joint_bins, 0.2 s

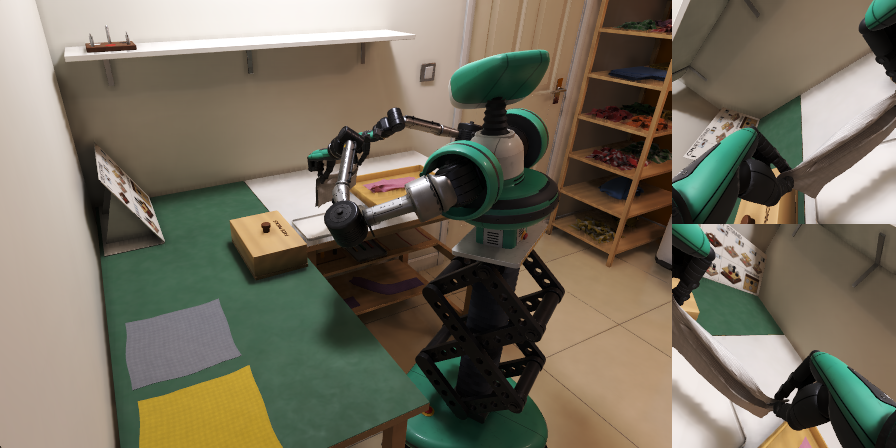R joints 74 43 -61 114 39 -80 53, 564 -100 214, 20 0 -98, 97 14 20, 0, tips 13 35 125, 18 47 124, 7 45 63, -10 43 56, -22 42 51. L joints 66 39 -51 113 34 -85 47, 567 110 214, 20 1 -98, -97 12 -20, 0, tips 13 -37 124, 17 -49 125, 7 -45 63, -10 -43 56, -22 -42 51. Torso joints 245. Base. Camera -348 1250 815, 53 -71 -47, -80 -60 0

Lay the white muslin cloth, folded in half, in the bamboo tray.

128 128 128 128 128 128 128 0 128 128 128 128 128 128 128 128 128 128 128 128 128 128 128 128 128 128 128 128 128 128 0 128 128 128 128 128 128 128 128 128 128 128 128 128 128 128 128 132 112 105
